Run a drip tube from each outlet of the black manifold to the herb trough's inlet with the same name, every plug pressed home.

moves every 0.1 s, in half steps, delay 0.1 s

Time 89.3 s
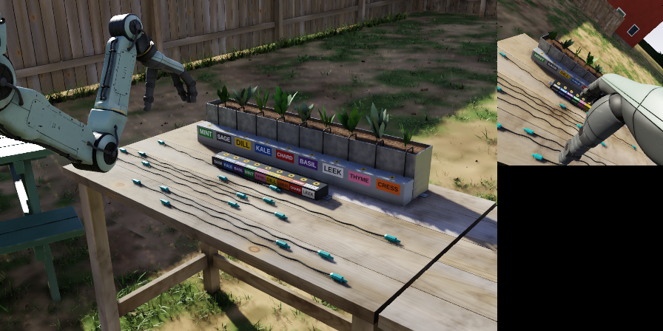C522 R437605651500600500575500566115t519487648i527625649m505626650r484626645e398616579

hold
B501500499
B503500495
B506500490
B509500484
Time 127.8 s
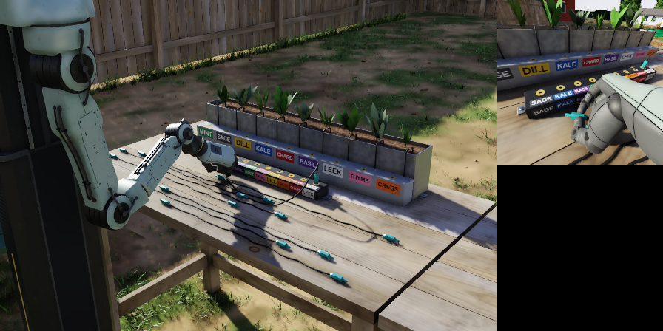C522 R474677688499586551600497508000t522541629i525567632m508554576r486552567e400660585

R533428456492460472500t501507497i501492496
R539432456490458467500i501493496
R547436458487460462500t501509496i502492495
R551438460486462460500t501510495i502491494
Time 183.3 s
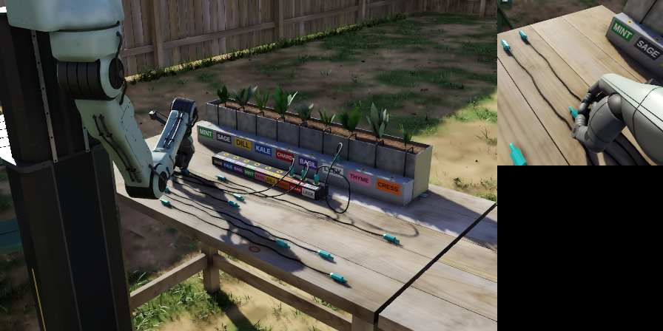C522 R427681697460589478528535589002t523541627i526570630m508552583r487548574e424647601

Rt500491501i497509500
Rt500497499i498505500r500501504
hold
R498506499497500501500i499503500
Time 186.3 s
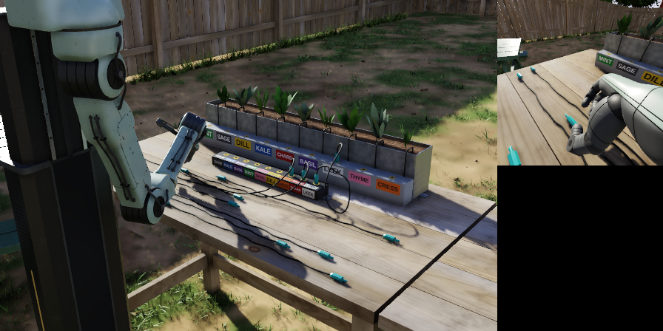C522 R429674696450586514527500596025t522526629i522587631m508552589r487549580e424656583

R532498491500508500500 B500500522
R535498490500508500500 B500500521
R537500491500508500500 B500500521
R537500491500508500500 B500500520
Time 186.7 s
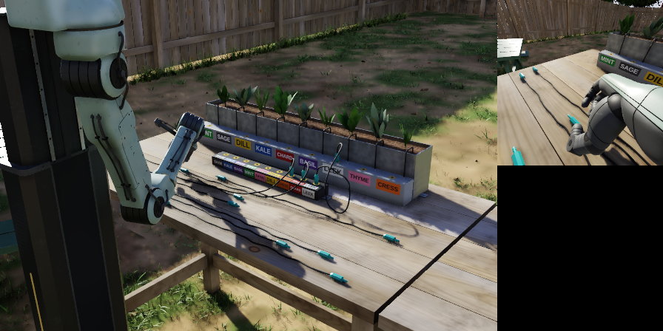C522 R428674696450586513526500597025t522526629i522587631m508552589r487549580e424656583

R535500490500508500500 B500500518
R533500490500506500500 B500500515
R530500491500506500500 B500500513
R528500492501506498500 B500500511
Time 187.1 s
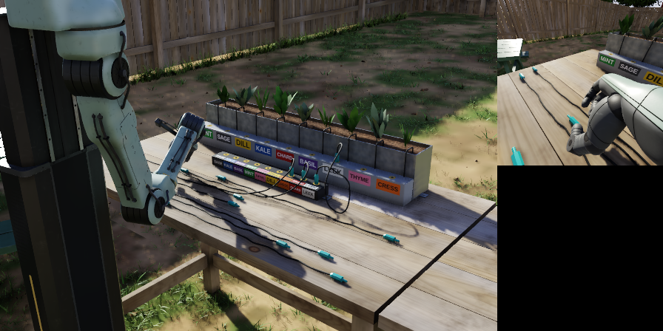C522 R428674696450585513526500597025t522526629i522587631m508552589r487549580e424657583

R523500493501506498500 B500500508
R516500495500504500500
R514500496
R513500498500502500500
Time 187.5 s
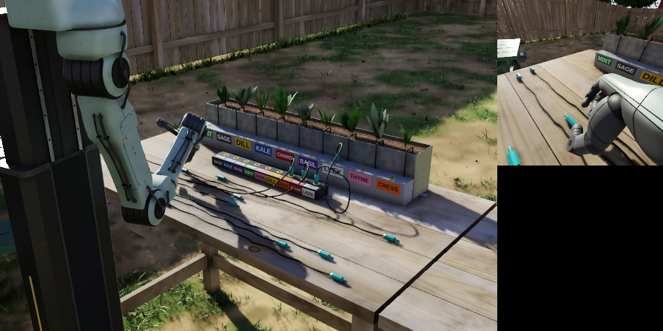C522 R430674696450586514527500596025t522526629i522587631m508552589r487549580e425657582

R509500499
R505500497498502499500
R501500498
hold
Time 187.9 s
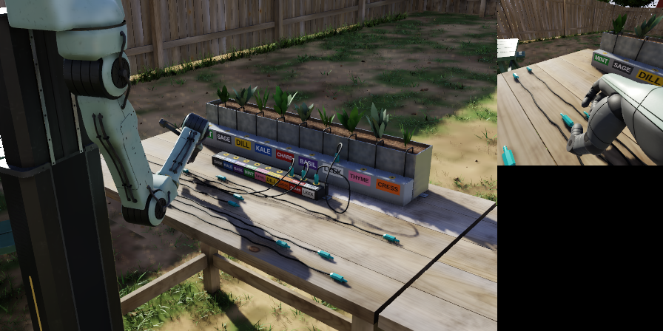C522 R432674695450586515529500596025t522526629i522587631m508552589r487549580e425657582

hold
hold
R499500496500514500500i500499500
R497500489500530500500t501503500i501496499m500500499r500500499
R493500483500544500500t500501500i500498500m500500501r500499500
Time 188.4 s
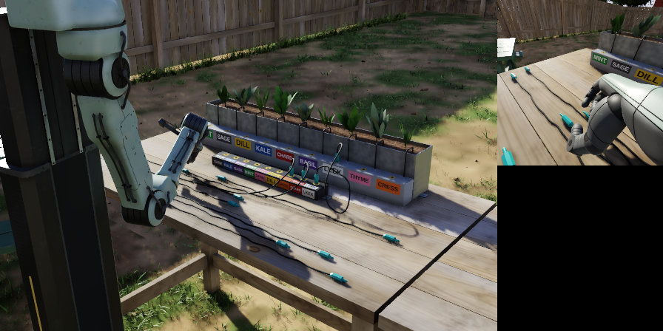C522 R432674695451586515530500595025t522526629i522587631m508552589r487549580e424657581

R491498482500554500500t500503499i500497499m500500499r500500499
R492498485501550498500t500501500i500501500m500500501r500500501
R495498488501538498500t500500501
R498500493500522500500
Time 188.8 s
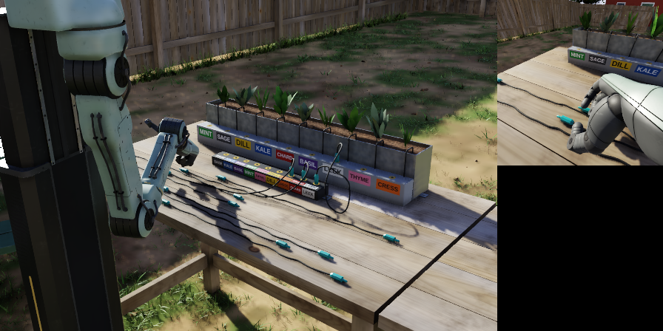C522 R431673692461586533565500576020t522529628i523584630m508552589r487548579e418660571

R499500497500508500500t500499500
hold
Rr500500499
R499502502t500501500i500499500
R489522515488500505500t500505500i500496500
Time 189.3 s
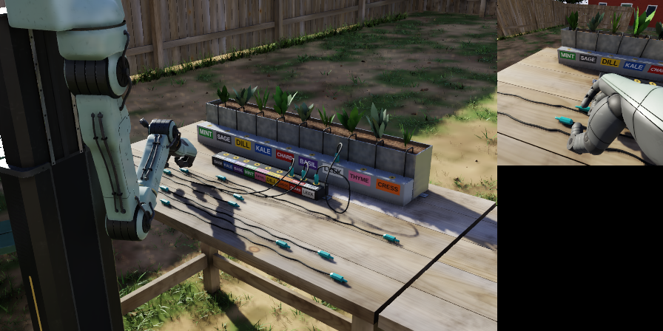C522 R431673691464586537572500569022t522528629i523585630m508552590r487548580e417661569

R474544529472500510500i500495500
R474544529472500510500i501495500
R483532520479500508500t500502500i501495500
R493518508i501495500
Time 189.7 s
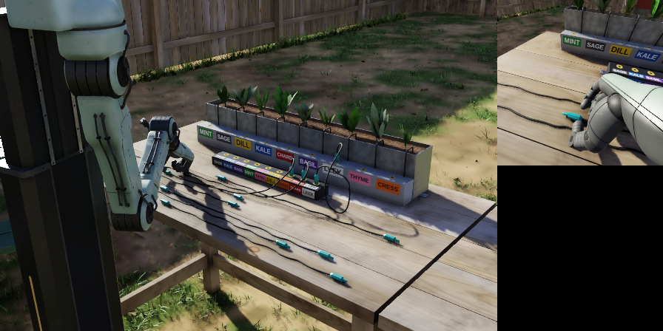C522 R427681695459588524572515568015t522532629i523580630m508552590r487548579e418659579

R497508501497500501500t500502500i500496500
R496508499t500503500i500496501
R498510499t500503500i500496500
Rt500504500i501495500
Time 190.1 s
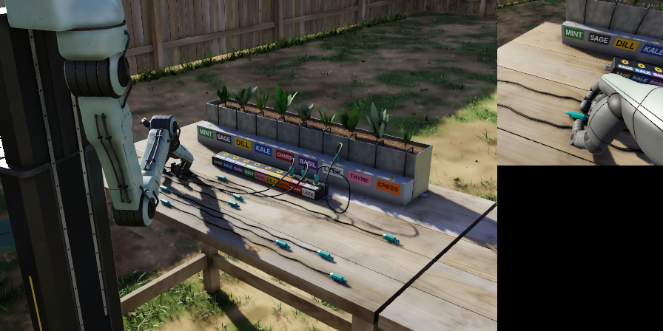C522 R426683697458589520572518567010t522535629i524576631m508552590r487548579e418658582

R497510497i501495500
Rt500503500i500495500
R495508496t500503500i500495500
Ri501495500
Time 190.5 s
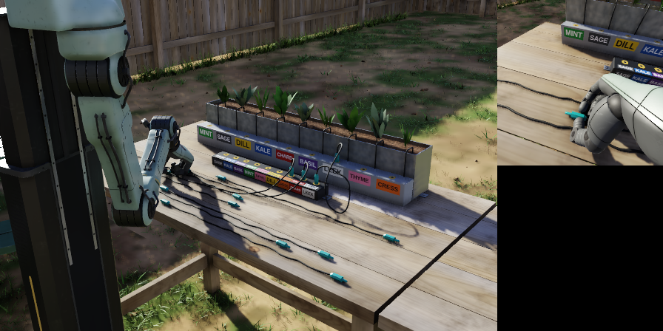C522 R426683697459589520572518567004t522539629i524572631m508552590r487548579e418658582

R497506497t500503500i501495500
Rt500504500i501495500
Rt500501499i500499499
Rt501506497i501494497m500500498r500500499
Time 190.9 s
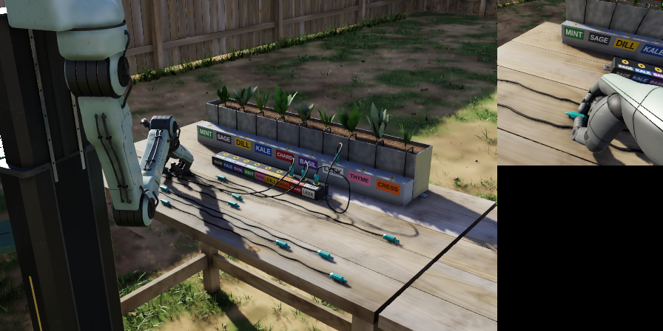C522 R426683697458589520572518567000t522541629i525568631m508552590r487548579e418658582

Rt501510495i502490495m500499496r500500496
R498500499t501512494i502488494
R498494499m500500496r500500496
R504486506502502501500m500500496r500500497
